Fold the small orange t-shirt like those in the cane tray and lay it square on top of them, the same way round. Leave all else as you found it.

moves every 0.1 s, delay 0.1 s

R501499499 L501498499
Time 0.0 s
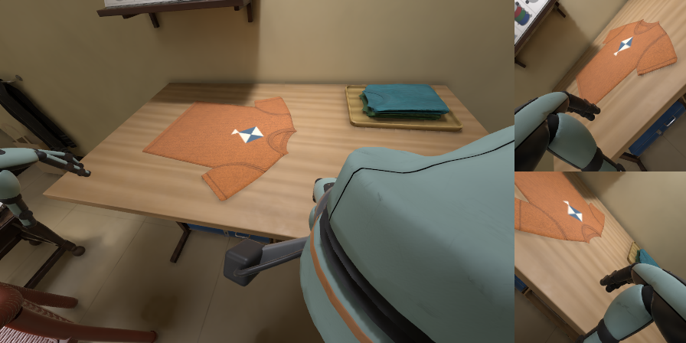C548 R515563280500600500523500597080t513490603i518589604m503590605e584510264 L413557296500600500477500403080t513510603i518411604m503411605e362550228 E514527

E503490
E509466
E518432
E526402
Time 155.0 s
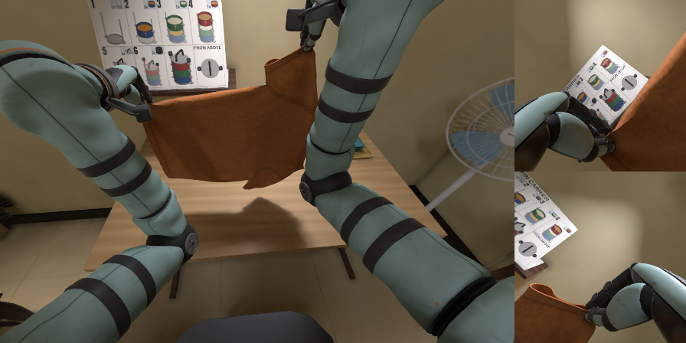C547 R522523350496585553493447584000t514532605i518541605m504540606e532570307 L443549344496586550507550414000t512469605i519457606m502458606e459592289 E495542

R499499500 B463498500
B475499500
L500501504 B488500500
hold
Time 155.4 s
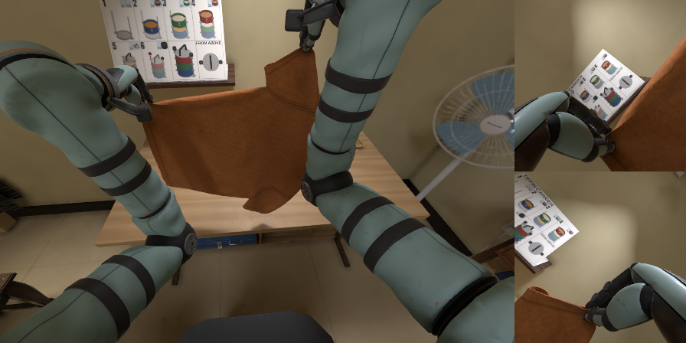C547 R522522351495584553493446584000t514532605i518541605m504540606e532570309 L442548345496586551507551414000t512469605i519457606m502458606e459592291 E495542

L499501505499500500500
hold
hold
hold
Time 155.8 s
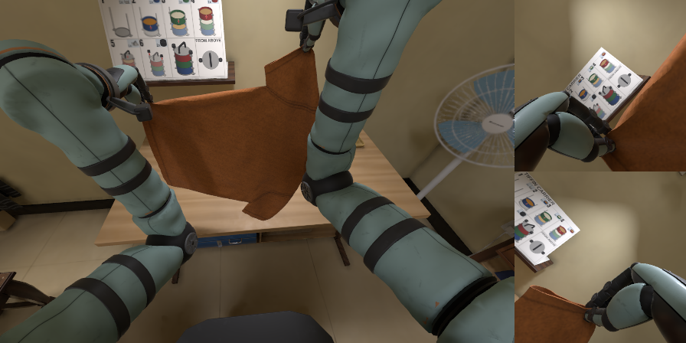C547 R522523351496585552493447585000t514532605i518541605m504540606e533569306 L443549344496587549507549413000t512469605i519457606m502458606e459591287 E495542

hold
hold
hold
L500500501
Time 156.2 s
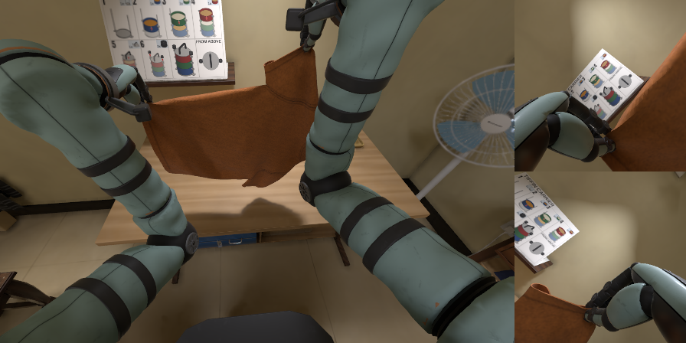C547 R522522350496585553493447584000t514532605i518541605m504540606e532570307 L443549344496587550507550414000t512469605i519457606m502458606e460591289 E495542

hold
hold
R501499492502500500500 L500498493502500500500
R501501489503500500500 L501500489503500500500e492510495
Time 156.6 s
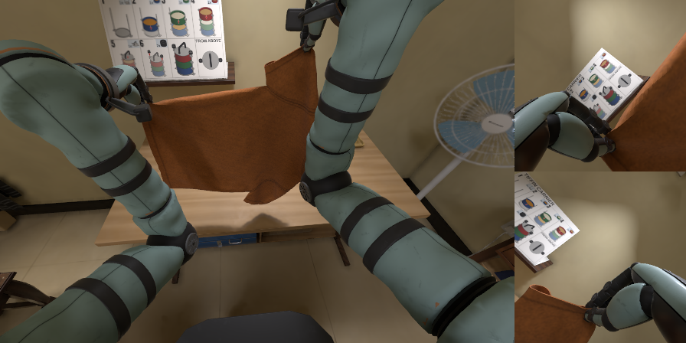C547 R522523350496585553493447584000t514532605i518541605m504540606e532569306 L443549344496587550507550414000t512469605i519457606m502458606e460591288 E495542

R501502489504500501500 L501502488504500500500e488513494
R501501489504500501500e508509500 L500502489504500501500e488513494
R501502489503500500500 L500502490504500501500e489512494
R501502489503500500500 L501502489504501500500e489512493
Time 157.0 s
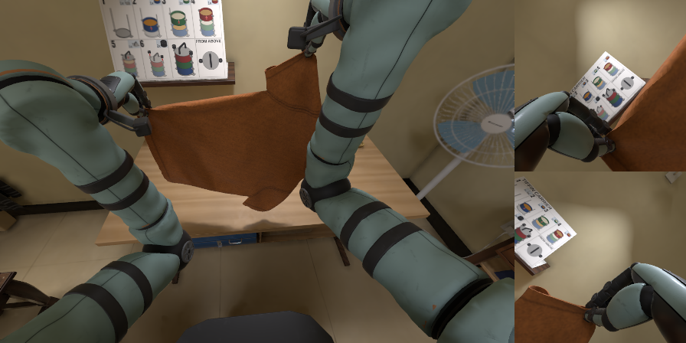C547 R522524346495582558493442581000t514532605i518541605m504540606e533573306 L443550340495584554507555417000t512468605i519457606m502458606e456596286 E495542

R501502489504500500500 L501503489503501500500e488512493
R501501488504500500500 L501502489503500500500e487511493
R501501489504500501500 L500501489504500500500e487511492
R501502489503500501500 L500502489504500500500e486511492
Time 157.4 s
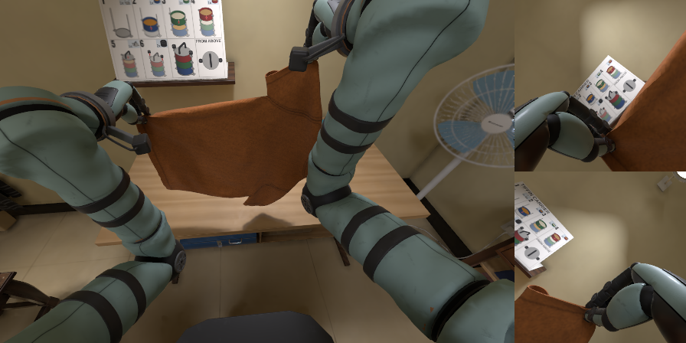C547 R523525342495578562493438578000t514532605i518541605m504540606e534576305 L443551336495581559507559420000t512468605i519457606m502458606e452601283 E495542

R502502489503500500500 L501502489504500500500e485511492
R501502490503500500500 L501502490503501500500e486510492
R501500493502500500500 L501501493502501500500
hold
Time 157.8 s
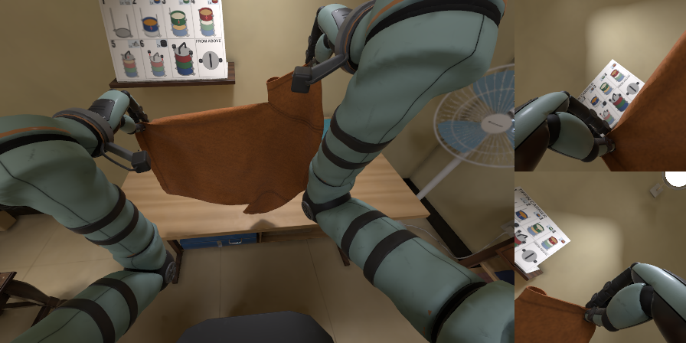C547 R523527338494575566494434575000t514532605i518541605m504540606e535580304 L443553332495577564506564423000t512468604i519457606m502458606e446605279 E495542

hold
R500499499
L500498499
R500499499 L500498500
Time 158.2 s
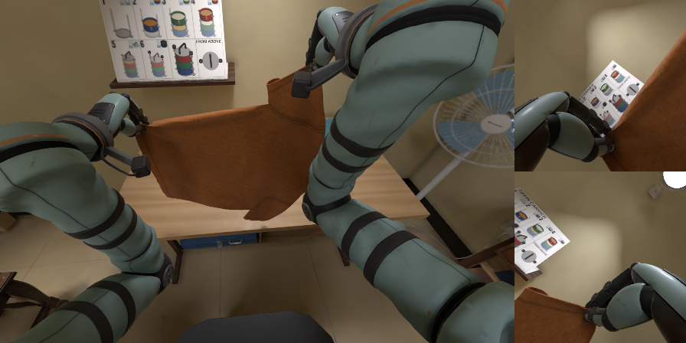C547 R523527338494575566494433574000t514532605i518541605m504540606e535580304 L443553331495577564506564424000t512468604i519457606m502458606e445606279 E495542

R500501504e519502505 L499501504e484502499
R500503510 L499504509e470503498
R500505513 L499505513e466503497
R500505513 L499505513e467501496
